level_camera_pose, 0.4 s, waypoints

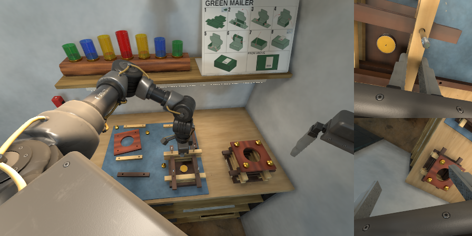R 319 293 137, 0 100 0, -73 0 68, 110. L 24 649 387, 0 100 0, -9 0 100, 19. Base. Head 32 46. Camera 761, 0 72 70, 100 0 0
R580573284500600500427500568110 L506662347500600500491500600019 B500500500 E500500

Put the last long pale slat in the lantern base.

L506663347500600500491500600034
